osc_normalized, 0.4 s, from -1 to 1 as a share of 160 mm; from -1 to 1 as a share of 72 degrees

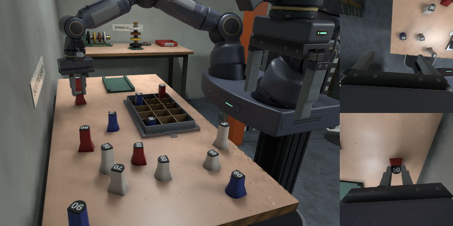R 636 -212 49, 0 -1 -100, 98 22 0, 23. L 341 400 229, 0 0 -100, 0 -100 0, 110. Base. Camera 644 700 364, -34 -85 -41, -93 35 5

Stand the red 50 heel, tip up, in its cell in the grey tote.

[-0.227, 0.212, 0.195, 0.006, -0.004, -0.179, 1.00, 0.000, 0.000, 0.000, 0.000, 0.000, 0.000, -1.00, 0.000, 0.000, 0.000]
